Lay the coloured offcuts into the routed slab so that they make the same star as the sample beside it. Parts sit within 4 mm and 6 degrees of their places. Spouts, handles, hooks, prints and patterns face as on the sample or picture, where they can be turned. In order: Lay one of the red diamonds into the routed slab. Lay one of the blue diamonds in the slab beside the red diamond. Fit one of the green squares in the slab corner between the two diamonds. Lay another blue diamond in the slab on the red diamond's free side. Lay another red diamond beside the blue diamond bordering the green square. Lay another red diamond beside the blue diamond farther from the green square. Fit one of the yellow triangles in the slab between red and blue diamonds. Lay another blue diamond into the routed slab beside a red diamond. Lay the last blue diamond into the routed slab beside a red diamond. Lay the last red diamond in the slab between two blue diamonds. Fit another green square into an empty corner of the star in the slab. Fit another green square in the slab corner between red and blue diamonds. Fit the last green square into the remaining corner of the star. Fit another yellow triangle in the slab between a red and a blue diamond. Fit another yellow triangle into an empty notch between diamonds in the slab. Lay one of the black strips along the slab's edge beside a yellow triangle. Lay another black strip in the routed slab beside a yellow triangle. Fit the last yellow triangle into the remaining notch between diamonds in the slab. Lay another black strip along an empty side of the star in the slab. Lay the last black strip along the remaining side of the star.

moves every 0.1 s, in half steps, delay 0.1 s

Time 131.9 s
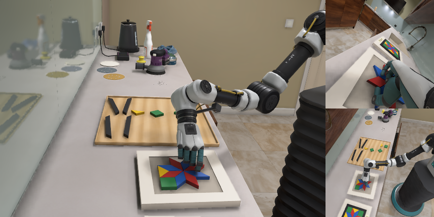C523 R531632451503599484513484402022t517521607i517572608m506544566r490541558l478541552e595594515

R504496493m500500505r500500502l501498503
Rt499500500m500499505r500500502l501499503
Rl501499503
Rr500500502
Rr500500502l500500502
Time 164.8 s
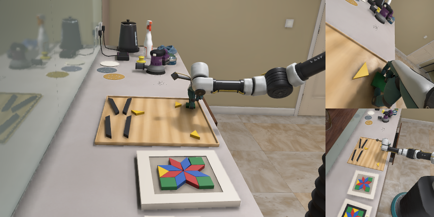C523 R540637587500600500505500600024t517519607i517573607m506543570r490540563l479540556e618588541

R503494497
R503484497m500500497r500501497l500501498
R502470494
R498456482500494500500
R493450466500486500500t500504499m500501497r500501498l500501498
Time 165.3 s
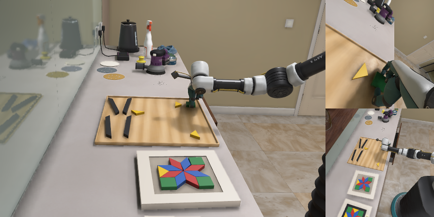C523 R540634587500600500505500600024t517520607i517573607m506544566r490541559l478541553e618587541

R489454439498476499500
R483462420498470499500
R478474402498464499500m500501499r500501499l500500499
R476482397496460499500
R475490394494458498500
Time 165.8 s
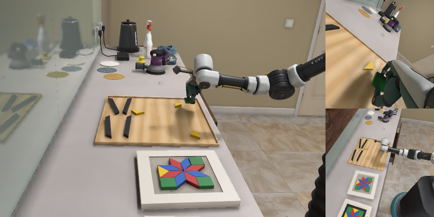C523 R535625569500600500482500598024t517520607i517573607m506545563r490542557l478542551e620591538

R474494396494460500500
R474498396494460500500
R474496396494460498500
R476496397494458498500
R476496397496458499500
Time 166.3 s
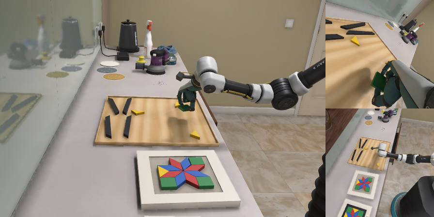C523 R529624544503600495450506586025t517520607i517573607m506545563r490543556l478542551e618596525

R474498396496460499500
R475496394497460497500
R475496394495460496500
R476498395495458496500
R476496397497460497500
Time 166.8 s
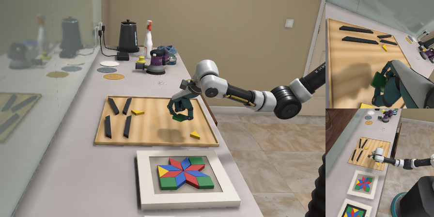C523 R522625519508600494424510564025t517520607i517573607m506545563r490543556l478542551e614598510

R474496396497460497500
R474496396497460497500
R475498394497460495500
R475496394497458495500
R475496394497458495500
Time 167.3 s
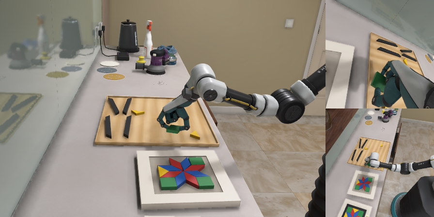C523 R516625494514599495407514534025t517520607i517573607m506545563r490543556l478542551e609593493

R476496397499460497500
R476500397499462497500
R480502404499464497500
R483506414499466497500
R486508428500472500500
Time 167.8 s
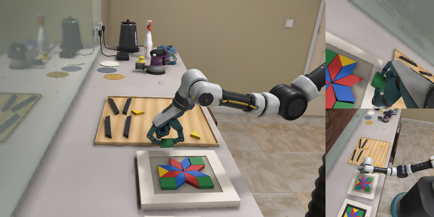C523 R509626470518598500402518502025t517520607i517573607m506545563r490543556l478542551e603583480

R488510441499478502500
R493510459499484502500
R496508473500490500500
R500502487
hold
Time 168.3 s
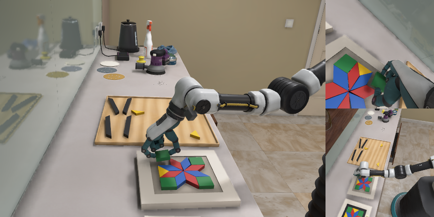C523 R507629458518598503403519487025t517520607i517573607m506545563r490543556l478542551e600576476

R503496499499500502500
hold
hold
R503502499
R504508499501502498500
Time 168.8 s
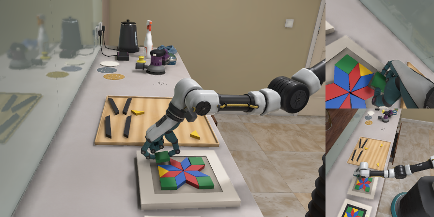C523 R507629458518598502403518487025t517520607i517573607m506545563r490543556l478542551e600577476

R504512499
R503510499
R505508497
R508502496
R508498494
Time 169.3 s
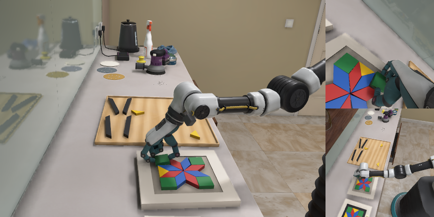C523 R507632458519598502403519487025t517520607i517573607m506545563r490543556l478542551e600577475

R506496496
hold
Ri500497500
Rt500501500i500499500
Rt500499500i500501500
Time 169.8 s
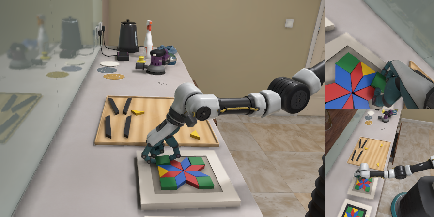C523 R507632458519598502403519488025t517520607i517574608m506545563r490543556l478542551e600577475

Rt498497500i500503499
Rt498496500i500504499
Rt500496500
Rt501498500m500499505r500499502l501499504
Rm500498507r500498507l500499503
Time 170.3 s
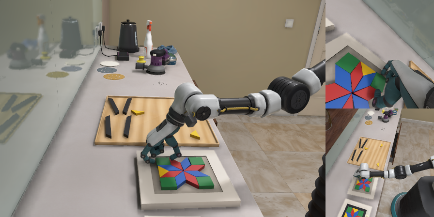C523 R507632458519598502403519487031t515516607i517578607m506545563r490543556l478542551e600577475

R504496499i499500500m500499508r500498506l501498506
R507496498m500500506r500499503l500500503
R511496499m500500505r500500502l500500503
Rr500500502l500500502
hold
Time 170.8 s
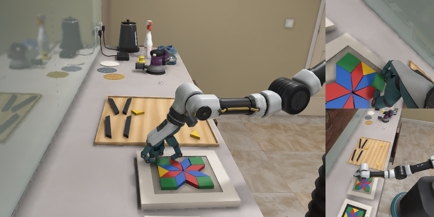C523 R508632458519598502403519488031t516515607i516578607m506544573r490541563l478540557e601579475

Rr500500502
Rr500500502l501500501
hold
R503490499
R503478499l500499501
R505470510
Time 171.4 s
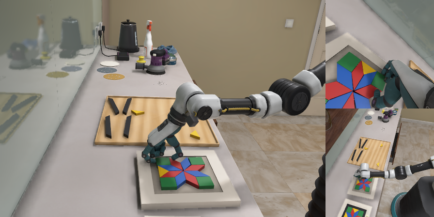C523 R508631458519598502403519487031t516515607i516578607m506544574r490540566l479539559e601578475

R508470532
R512478559500502500500t500502500
R513482580500504500500t500503500i500497500m500500499r500500499l500501499
R516488596499506502500i500495500m500500501r499500500
R517492607501506504500i500498500m499500500
